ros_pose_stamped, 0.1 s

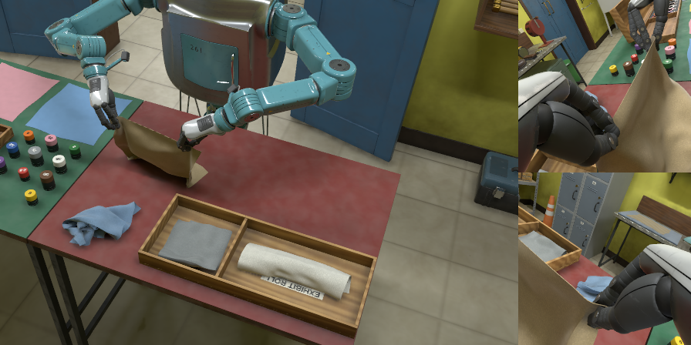R 561 -108 946, 5 40 -91, 95 26 17, 0, tips 14 39 126, 19 49 125, 5 49 126. L 561 122 955, -18 -31 -93, -66 74 -12, 0, tips 15 -46 121, 21 -53 124, 4 -55 124. Base. Camera 1621 640 2025, -68 -20 -70, -34 94 6
right_pose: {position: {x: 0.5610, y: -0.1079, z: 0.9464}, orientation: {x: -0.581, y: -0.787, z: -0.181, w: 0.102}}
right_gripper: {position: 0.0000}
right_thumb: {thumb_x: 0.0135, thumb_y: 0.0394, thumb_z: 0.1255}
right_index: {index_x: 0.0194, index_y: 0.0492, index_z: 0.1251}
right_middle: {middle_x: 0.0048, middle_y: 0.0494, middle_z: 0.1261}
left_pose: {position: {x: 0.5612, y: 0.1220, z: 0.9554}, orientation: {x: 0.341, y: -0.922, z: 0.117, w: 0.143}}
left_gripper: {position: 0.0000}
left_thumb: {thumb_x: 0.0147, thumb_y: -0.0457, thumb_z: 0.1213}
left_index: {index_x: 0.0209, index_y: -0.0532, index_z: 0.1245}
left_middle: {middle_x: 0.0037, middle_y: -0.0550, middle_z: 0.1243}
base: {forward: 0.0000, left: 0.0000, turn_left: 0.000}

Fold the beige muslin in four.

right_pose: {position: {x: 0.5771, y: -0.1090, z: 0.9315}, orientation: {x: -0.577, y: -0.789, z: -0.194, w: 0.088}}
right_gripper: {position: 0.0001}
right_thumb: {thumb_x: 0.0164, thumb_y: 0.0598, thumb_z: 0.1179}
right_index: {index_x: 0.0197, index_y: 0.0379, index_z: 0.1209}
right_middle: {middle_x: 0.0046, middle_y: 0.0424, middle_z: 0.1227}
left_pose: {position: {x: 0.5785, y: 0.1215, z: 0.9413}, orientation: {x: 0.339, y: -0.924, z: 0.125, w: 0.127}}
left_thumb: {thumb_x: 0.0169, thumb_y: -0.0525, thumb_z: 0.1185}
left_index: {index_x: 0.0203, index_y: -0.0465, index_z: 0.1218}
left_middle: {middle_x: 0.0040, middle_y: -0.0523, middle_z: 0.1229}
base: {forward: 0.0000, left: -0.0002, turn_left: 0.000}
